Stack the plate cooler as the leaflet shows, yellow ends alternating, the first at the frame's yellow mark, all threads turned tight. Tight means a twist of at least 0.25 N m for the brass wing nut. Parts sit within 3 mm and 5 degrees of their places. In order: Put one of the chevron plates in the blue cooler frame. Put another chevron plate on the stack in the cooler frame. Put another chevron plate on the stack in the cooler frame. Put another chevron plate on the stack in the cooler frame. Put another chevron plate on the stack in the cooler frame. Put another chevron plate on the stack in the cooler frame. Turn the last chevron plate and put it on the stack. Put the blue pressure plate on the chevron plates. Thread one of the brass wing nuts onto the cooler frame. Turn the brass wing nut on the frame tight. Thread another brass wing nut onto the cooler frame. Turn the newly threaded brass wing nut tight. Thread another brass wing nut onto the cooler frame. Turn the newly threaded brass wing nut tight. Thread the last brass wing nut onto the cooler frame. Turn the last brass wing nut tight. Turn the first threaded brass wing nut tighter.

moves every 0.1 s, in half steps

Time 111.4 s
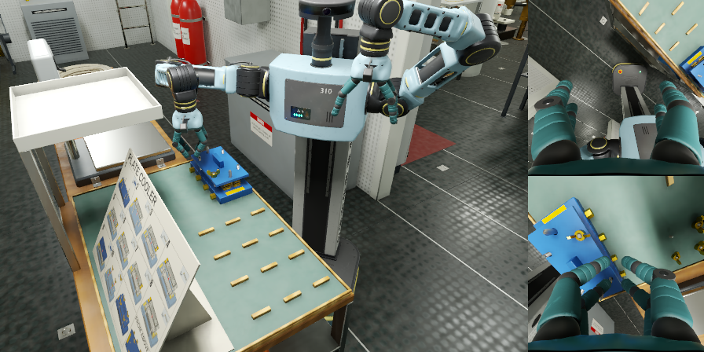C534 R449639493500600500400500493014t519485631i519515631m481515631r481485631e423604562 L562590451500600500406500534112t519566631i519434631m481434631r481566631e629558479

B497497500
B490488501
B480476502
B472466502
B466460502
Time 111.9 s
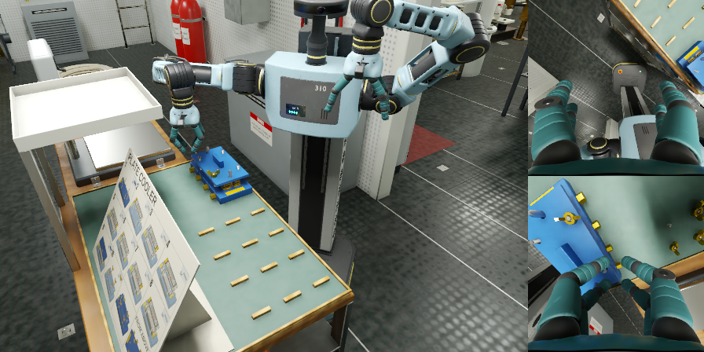C534 R445639499499600500400499493013t519485631i519515631m481515631r481485631e417604572 L559590457499600501406499534112t519566631i519434631m481434631r481566631e624558490

B464458502
B467460502
B473467502
B482478502
hold
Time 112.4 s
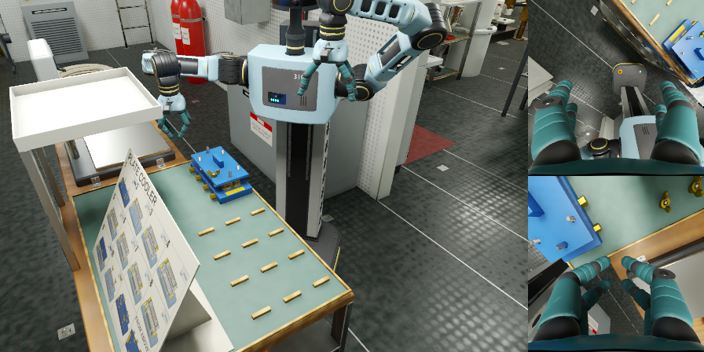C534 R430639524500600500400500492013t519485631i519515631m481515631r481485631e405604591 L544589483500600500406500533112t519566631i519434631m481434631r481566631e612558511

hold
hold
hold
R496498508500500500500
hold
